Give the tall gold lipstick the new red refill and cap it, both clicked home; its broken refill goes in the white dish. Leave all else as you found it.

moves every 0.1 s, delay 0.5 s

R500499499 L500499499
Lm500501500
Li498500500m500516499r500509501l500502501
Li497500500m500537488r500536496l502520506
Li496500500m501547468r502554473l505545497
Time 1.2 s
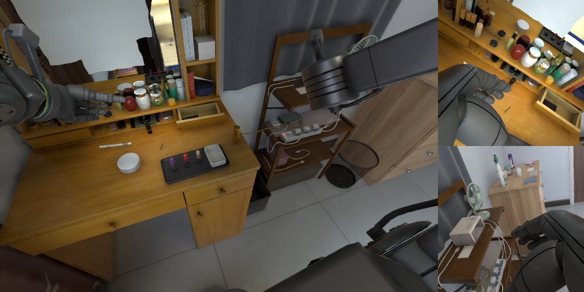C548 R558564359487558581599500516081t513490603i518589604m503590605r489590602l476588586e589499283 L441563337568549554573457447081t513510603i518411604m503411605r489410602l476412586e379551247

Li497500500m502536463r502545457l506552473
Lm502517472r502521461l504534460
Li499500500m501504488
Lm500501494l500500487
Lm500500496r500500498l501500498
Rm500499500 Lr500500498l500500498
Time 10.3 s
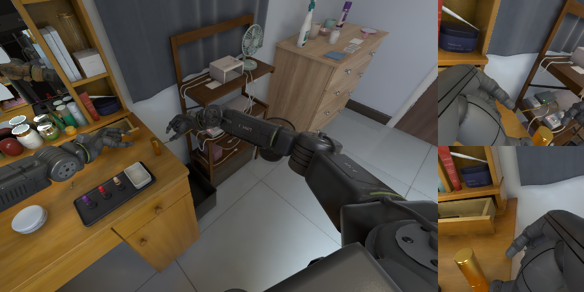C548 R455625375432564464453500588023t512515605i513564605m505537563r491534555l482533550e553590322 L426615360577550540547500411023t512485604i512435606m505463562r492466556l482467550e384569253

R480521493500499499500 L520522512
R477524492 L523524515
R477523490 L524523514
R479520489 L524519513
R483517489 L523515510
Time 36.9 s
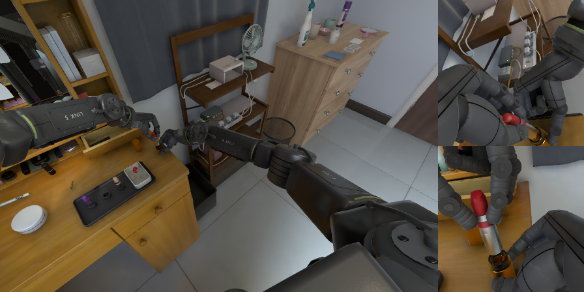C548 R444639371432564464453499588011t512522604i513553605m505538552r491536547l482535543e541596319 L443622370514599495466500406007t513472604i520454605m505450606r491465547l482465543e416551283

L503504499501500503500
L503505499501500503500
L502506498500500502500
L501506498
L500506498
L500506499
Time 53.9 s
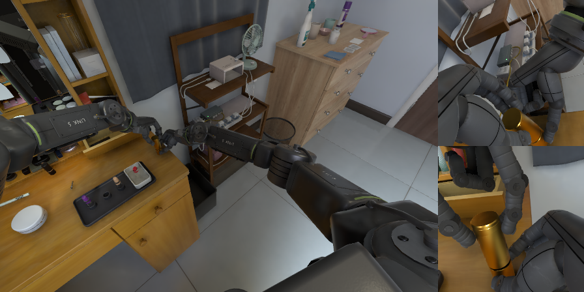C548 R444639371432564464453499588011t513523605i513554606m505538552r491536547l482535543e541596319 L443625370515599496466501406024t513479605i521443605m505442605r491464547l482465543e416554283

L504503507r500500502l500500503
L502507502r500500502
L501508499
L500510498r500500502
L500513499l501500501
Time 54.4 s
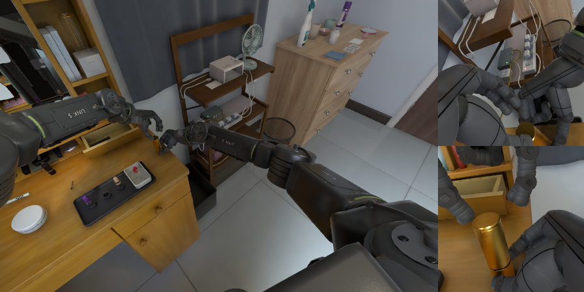C548 R444639371432564464453499588010t513523605i513554606m505538552r491536547l482535543e541596318 L444621374517598493466499406032t513483605i520438605m506439605r491466552l482467547e420555285

L501513499500500499500
Lr500500501
L502505498t499497500l500501500
L501498497t498498500
L498494493
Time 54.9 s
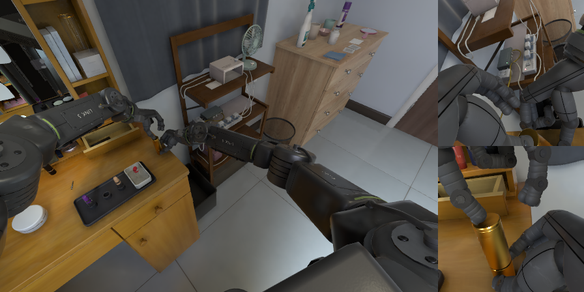C548 R444639371432564465453499588010t512524604i513555606m505538552r491536547l482535543e540597319 L443622376517598493466499406034t513485604i520438605m506439605r492466555l482467549e423559286

L496493487
L495497484
L496505485t500501500
L498511490
L499513495
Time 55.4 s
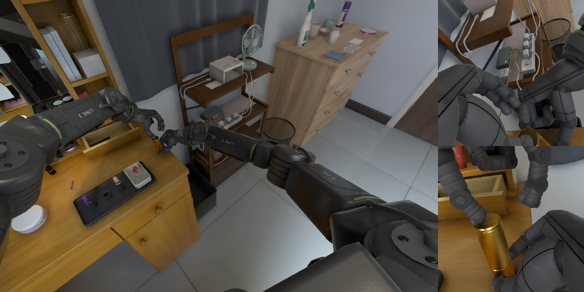C548 R444639371432564464453500588010t513523605i513554606m505538552r491536547l482535543e541596318 L444622374517598492466498406032t512482604i520438605m506439605r492466555l482467550e422557285

L500510498
hold
hold
hold
L500500498t501498500i500503500m500502500
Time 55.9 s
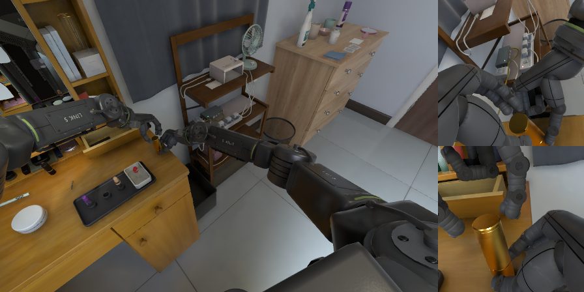C548 R444639371432564464453499588010t513523605i513554606m505538552r491536547l482535543e541596319 L442624370518598493466499406032t512483604i520438605m506439605r492466555l482468550e416554283

L500502498501501500500t501496500i500505500m500505500
Li500505500
Lt500496500i500506500m500505500
Lt500497500i500506500m500505500
Lt500497500i500506500m500505500
Lt500501500m500499500
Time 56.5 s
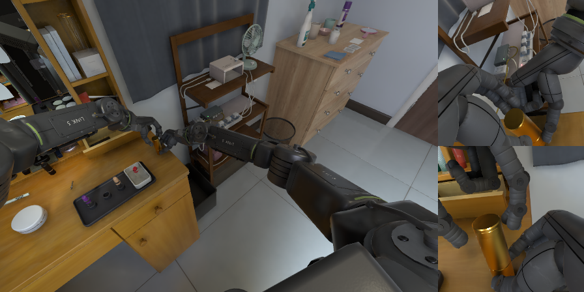C548 R444639371432564464453499588010t513523605i513554606m505538552r491536547l482535543e541596319 L442626370518598493466499406030t512482604i520440605m505440605r492466555l482468550e416556283

Lt500496499i500502499m500501499
L501499498t501491498i500503498m500503498r500500498l501499498
L501498498
L501497499t500494499r500500497
L500496499t500494499l500500498
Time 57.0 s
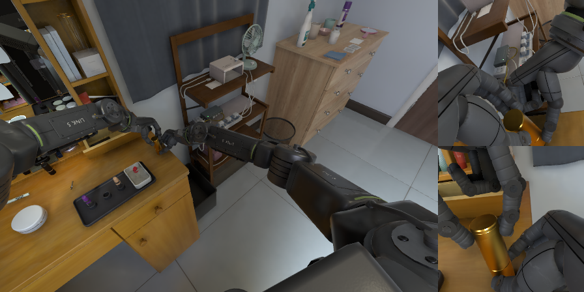C548 R444639371432564464453499588010t513523605i513554606m505538552r491536547l482535543e541596319 L442626370518598494465500406020t513479604i520447606m506446606r492466555l482468550e416556283

Lr500500498
L500498498t501492498i499504499m499505499r500500498l500500498
L500500498t501491498i499505499r500500498l500500498
L500501498t501490497m500506498r500500498
Lt501492498i499504499m500505498r500500498l500499498
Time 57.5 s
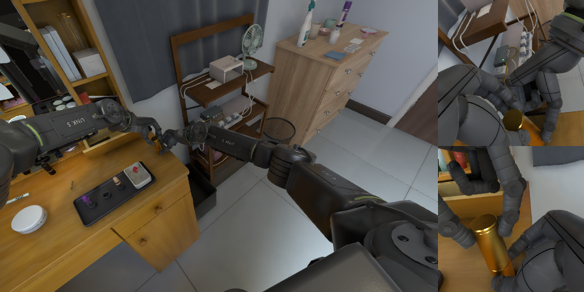C548 R444639371432564464453499588010t513523605i513554606m505538552r491536547l482535543e541596319 L443626370518598493465500406019t513478604i520447605m506445605r492466553l482467547e416556283

Lt501493498r500500498
L500500498r500499498
Ll500499499
hold
Rt500507498i501492498 Lt501494499i500502499m500503499
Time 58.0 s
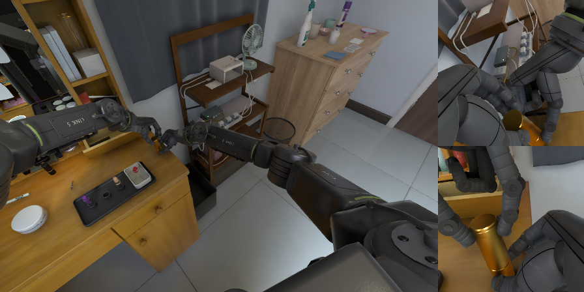C548 R444639371432564464453499588010t513523605i513554606m505538552r491536547l482535543e541596319 L442626370518598494465500406018t513477604i520448605m505446605r492466550l482467545e416556283

Rt500503499i500497499 L500499499t500498500i500501500m500501500
R500498499t500499500i500501500 L500498499t500501500i500499500m500499500l500501501
Rt500499500i500501500 Lt500501500i500499500m500499500
Rt500498500i500502500 Lt500502500i500498500m500498500
R500498498t500498500i500502500 Lt500502500i500497500m500497500
R501497498t500495500i500506500m500500502r500499501l500500501 L501497498t500505500i500493500m500494500r500500501
R506493501t500490500i500511500m500499505r500499504l500499503 L500489498t500511500i500487500m500489500r500501504l501501503
R513489505t500488500i500513500r500499503 L500479497t500511500i500486500m500488500r500501503
R518484507t500492500m500500505r500499505l501499504 L499469494m500491500r500501505
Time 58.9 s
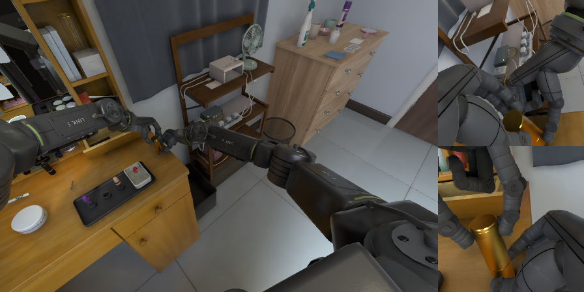C548 R444639371432564464453499588014t513521605i513556606m505538552r491536547l482535543e541596319 L442626370518598493465500406022t513479604i520446605m505444605r492465548l481466544e416556283

R520480508m500500505r500499504l500500503 L498465488l500500501
R520476509r500499504 L494465478r500499503l500500501
R520474509m500499503r500500502 L490468468r500500502l500500501
R518475508r500500502l501500501 L490474467l500500501
R515480506m500500501 L492481472l500500501
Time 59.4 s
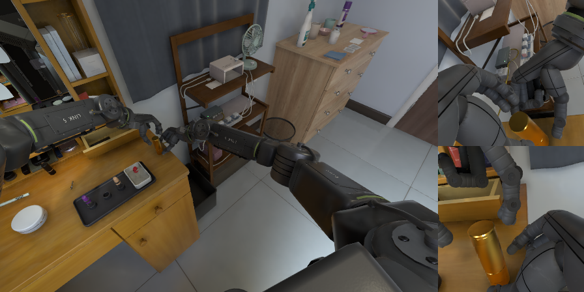C548 R447636373432564464453499588031t513509605i513569606m505537557r491535551l482534546e544595319 L442620369518598494465500406047t513491604i520431605m505431605r492466552l482467547e415551282

R509488503 L496490483l500500501
Rl500499501 Ll500500502
L500499497
hold
hold
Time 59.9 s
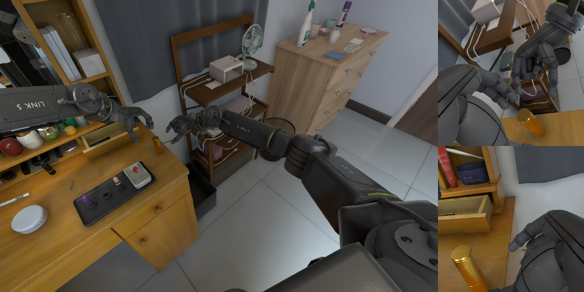C548 R456626377432564465453499588033t513508605i513570606m505536562r491534556l482534549e552591322 L439607358518598494465501406050t513492604i520430605m505430605r492467555l482467548e405535273

hold
hold
hold
hold
hold
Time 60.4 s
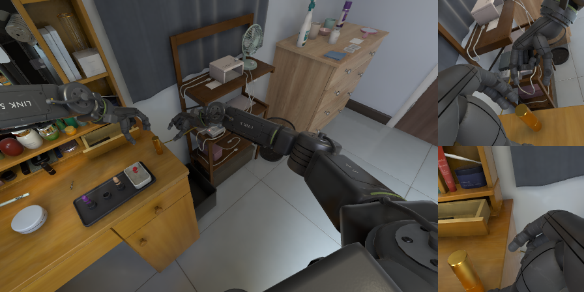C548 R457625377432564464453499588033t513508605i513570606m505537562r491534556l482533550e553590322 L439606357518598494465500406050t513492604i520430605m505430605r492467555l482467550e404534272

hold
hold
hold
hold
hold
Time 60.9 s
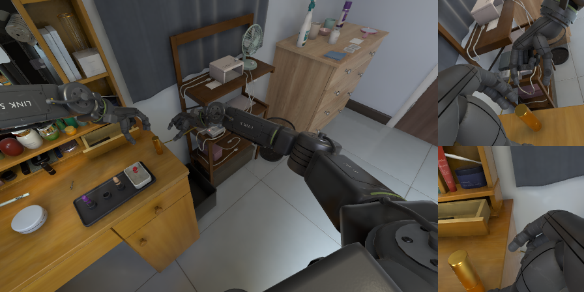C548 R457625377432564464453499588033t513508605i513570606m505537562r491534556l482533550e553590322 L439606357518598493465500406050t513492604i520430605m505430605r492467555l482467550e404534272

hold
hold
hold
hold
hold
hold
L500499499
done
